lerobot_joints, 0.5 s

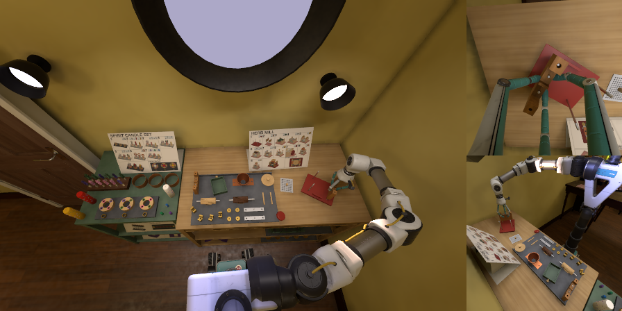R joints 80 76 -106 58 -81 68 105, 453 -671 101, -3 -4 -100, 56 82 -5, 29, tips 0 -15 201, 20 14 199, -19 14 199. Torso joints 521. Base. Camera 44 -20 1183, 54 -4 -84, -8 -100 -1
{"j1.pos": 80.3, "j2.pos": 76.0, "j3.pos": -106.1, "j4.pos": 57.5, "j5.pos": -81.1, "j6.pos": 67.9, "j7.pos": 105.2, "grip.pos": 17, "thumb_x.pos": 0.0, "thumb_y.pos": -15.0, "thumb_z.pos": 201.4, "index_x.pos": 20.1, "index_y.pos": 13.8, "index_z.pos": 198.9, "middle_x.pos": -19.5, "middle_y.pos": 13.8, "middle_z.pos": 198.8, "t1.pos": 521.4, "forward.pos": 0.0, "left.pos": 0.0, "turn_left.pos": 0.0}

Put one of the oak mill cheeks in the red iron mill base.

{"j1.pos": 76.1, "j2.pos": 74.0, "j3.pos": -106.4, "j4.pos": 54.9, "j5.pos": -78.6, "j6.pos": 64.0, "j7.pos": 104.0, "grip.pos": 8, "thumb_x.pos": 0.0, "thumb_y.pos": 8.2, "thumb_z.pos": 193.0, "index_x.pos": 15.8, "index_y.pos": -1.0, "index_z.pos": 198.6, "middle_x.pos": -18.0, "middle_y.pos": -1.0, "middle_z.pos": 199.3, "t1.pos": 521.4, "forward.pos": 0.0, "left.pos": 0.1, "turn_left.pos": 0.0}
